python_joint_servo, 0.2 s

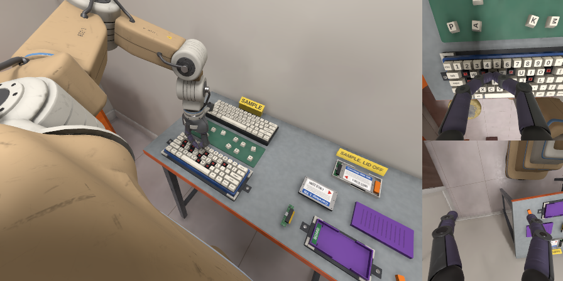R joints -24 132 19 115 -62 29 49, 326 -426 220, 0 0 -100, 0 100 0, 126, tips 0 -74 146, 0 74 147. L joints 104 62 -124 117 -67 -5 -116, 306 394 50, 0 0 -100, 21 -98 0, 0, tips 0 6 145, 0 -5 145. Torso joints 551. Base. Head 48 50. Camera 69 57 566, 43 48 -77, 74 -67 0
right.servo_j([-0.416, 2.307, 0.333, 2.014, -1.075, 0.499, 0.858])
right.gripper.move(0.126)
right.move_thumb(0.000, -0.074, 0.146)
right.move_index(0.000, 0.074, 0.147)
left.servo_j([1.812, 1.089, -2.165, 2.046, -1.176, -0.082, -2.017])
left.gripper.move(0.000)
left.move_thumb(0.000, 0.006, 0.145)
left.move_index(0.000, -0.005, 0.145)
torso.move(0.551)
base.move(0.000, 0.000, 0.000)
head.move(0.837, 0.874)

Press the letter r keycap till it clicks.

right.servo_j([-0.420, 2.311, 0.335, 2.010, -1.074, 0.501, 0.858])
left.servo_j([1.781, 1.081, -2.171, 2.025, -1.147, -0.098, -2.030])
left.move_thumb(0.000, -0.006, 0.140)
left.move_index(0.000, 0.012, 0.138)
head.move(0.835, 0.873)
